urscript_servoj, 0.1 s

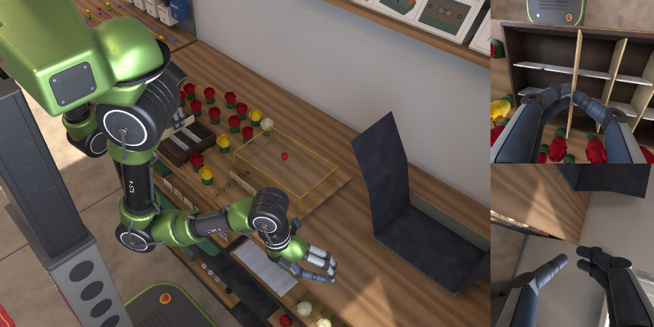R joints 58 -17 138 0 -110 0, 280 -537 247, 42 -67 -61, 33 -51 79, 13, tips 0 -15 146, 12 14 146, -12 14 147. L joints 8 -1 101 -30 -95 -102, 454 308 78, 0 -17 -99, -1 99 -17, 0, tips 0 7 143, 12 -6 146, -12 -6 146. Torso joints 780. Base. Camera -203 -835 1164, 46 53 -71, 74 -68 -3
servoj([1.0065, -0.2886, 2.4158, -0.0051, -1.9142, -0.0063]) # right
rq_move(230) # right
set_thumb([0.000, -0.015, 0.146]) # right
set_index([0.012, 0.014, 0.146]) # right
set_middle([-0.012, 0.014, 0.147]) # right
servoj([0.1478, -0.0097, 1.7617, -0.5259, -1.6587, -1.7786]) # left
rq_move(255) # left
set_thumb([0.000, 0.007, 0.143]) # left
set_index([0.012, -0.006, 0.146]) # left
set_middle([-0.012, -0.006, 0.146]) # left
set_torso([0.780])
set_base([0.000, 0.000, 0.0000])

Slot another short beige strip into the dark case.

servoj([0.1476, -0.0122, 1.7426, -0.5253, -1.6391, -1.7669]) # left
set_thumb([0.000, -0.018, 0.128]) # left
set_index([0.012, 0.021, 0.129]) # left
set_middle([-0.012, 0.017, 0.133]) # left
set_base([0.000, 0.000, -0.0001])
